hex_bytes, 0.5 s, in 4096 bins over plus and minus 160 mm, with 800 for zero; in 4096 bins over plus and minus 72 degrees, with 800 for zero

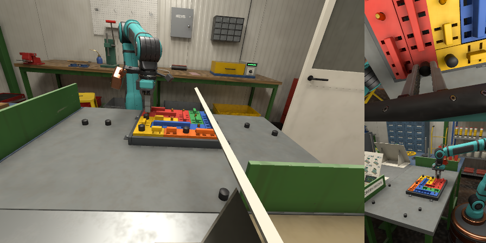R -123 238 669, -1 100 0, 4 0 -100, 21. Camera 303, 3 39 92, 100 -7 0

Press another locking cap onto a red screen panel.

7FC7FC8CF800800800FFF
